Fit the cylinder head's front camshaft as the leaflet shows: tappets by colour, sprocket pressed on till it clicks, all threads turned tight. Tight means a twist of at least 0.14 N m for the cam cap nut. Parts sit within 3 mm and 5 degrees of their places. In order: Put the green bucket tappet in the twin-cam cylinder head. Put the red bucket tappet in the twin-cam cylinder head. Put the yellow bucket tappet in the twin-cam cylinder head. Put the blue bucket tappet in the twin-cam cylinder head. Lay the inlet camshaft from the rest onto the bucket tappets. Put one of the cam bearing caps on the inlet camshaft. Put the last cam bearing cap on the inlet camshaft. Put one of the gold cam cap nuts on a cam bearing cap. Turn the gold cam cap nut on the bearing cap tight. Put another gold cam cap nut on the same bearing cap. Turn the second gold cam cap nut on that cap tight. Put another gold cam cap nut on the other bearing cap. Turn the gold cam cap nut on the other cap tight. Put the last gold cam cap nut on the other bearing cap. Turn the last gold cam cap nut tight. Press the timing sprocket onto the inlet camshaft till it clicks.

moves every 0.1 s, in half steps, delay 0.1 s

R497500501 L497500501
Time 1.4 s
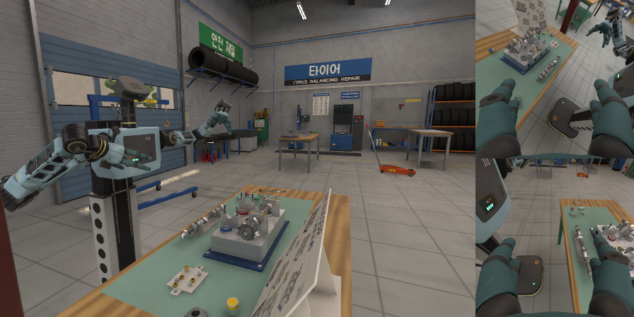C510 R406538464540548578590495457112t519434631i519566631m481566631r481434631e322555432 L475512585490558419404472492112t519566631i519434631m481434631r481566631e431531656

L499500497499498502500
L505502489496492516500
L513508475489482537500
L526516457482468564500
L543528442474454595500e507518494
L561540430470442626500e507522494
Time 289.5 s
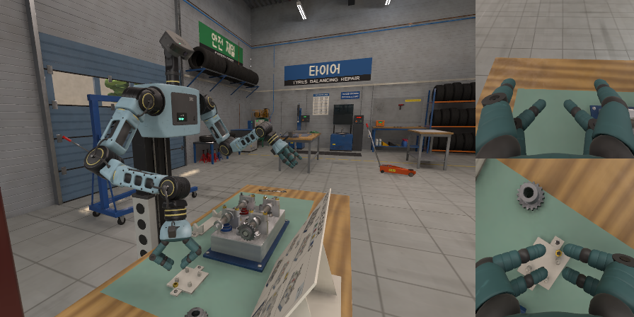C510 R457600393505595468401500487020t519482609i519518609m481518609r481482609e388534446 L569552532565571474461502408112t519566631i519434631m481478632r481523631e487540602

R490518492
hold
hold
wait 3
R500498504
hold
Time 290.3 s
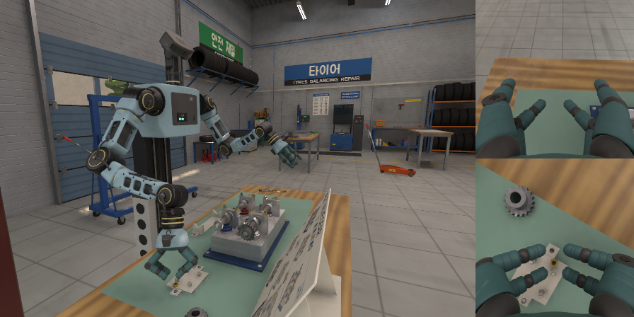C510 R456603391503594466400500491020t519482609i519518609m481518609r481482609e389535447 L569552532565571474461502408112t519566631i519434631m481478632r481523631e487540602

R500498504
hold
hold
R498508499500514500500
R496516498500526500500e530518517
R495526496500536500500e544528529
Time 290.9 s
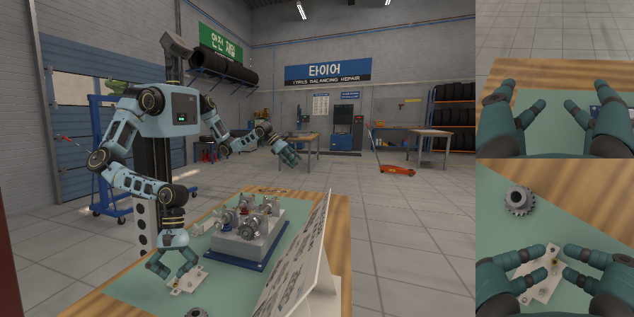C510 R456603391503594466400500493020t519482609i519518609m481518609r481482609e389535448 L569552532566571474461502408112t519566631i519434631m481478632r481523631e487540602

R494530498499536502500e550530536
R496532500499528502500e545526532 L499500502
R497530503e535518525
R497522503
hold
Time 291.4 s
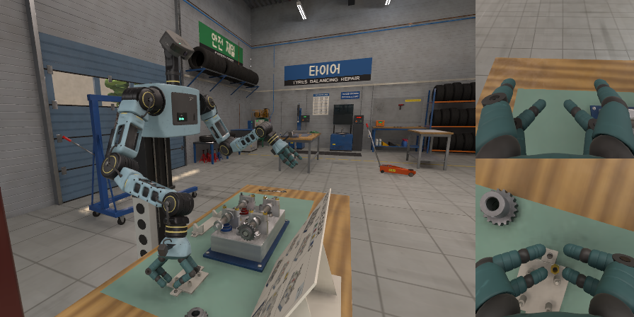C510 R455609390495594466401500514020t519482609i519518609m481518609r481482609e398540454 L569552532565571474461502408112t519566631i519434631m481478632r481523631e487540602

hold
R499500502
hold
Rr500499500
Rt500505500i500495500m500495501r500505500
hold
Rt500505499i500495499m500495500
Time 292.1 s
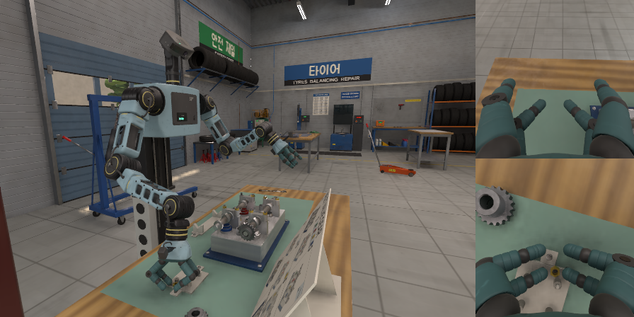C510 R455611390495594466401500514019t519482609i519518609m481517609r481483609e399541454 L569552532565571474461502408112t519566631i519434631m481478632r481523631e487539602

Rt500505500i500495500m500495500r500505500
Rt500505500i500495500m500495500r500505500
Rt500505500i500495500m500495500r500505500
Rt500505500i500495500m500501500r500499500
Rt500505500i500495500m500501499
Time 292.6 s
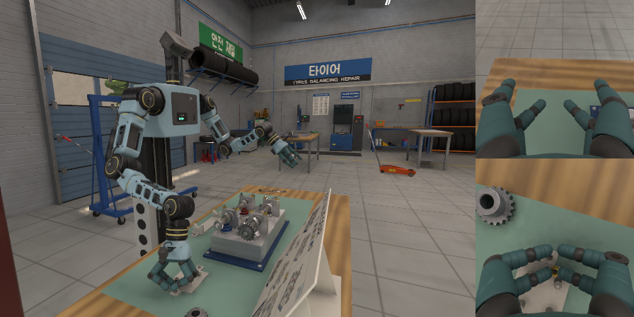C510 R455611390495594466401500514003t519491609i519510609m481511610r481489610e399541454 L569552532566571474461502408112t519566631i519434631m481478632r481523631e487539602

Rt500501500i500499500m500498499r500501499
Rt500500499i500498498m500495498r500505498
Ri500499498r500505498
Rt500501498i500498497m500495497
Ri500497498r500504498
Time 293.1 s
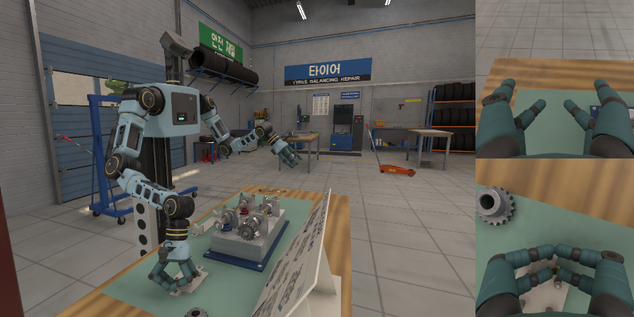C510 R455611390495594466401500514000t519493609i519507609m481510609r481490609e399541454 L569552532565571474461502408112t519566631i519434631m481478632r481523631e487539602

Rt500502498i500497497m500495497r500505497
R499500502t500500499i500500499m500498499r500502499
R499490502t500500501
R499476502t500500501e499504508
R499458502i500499500e498508514
R500444504500492500500t500502498i500497498m500495497r500505497e493506512
R513430516500462500500t500503498i500495497m500493496r500507496e470496500
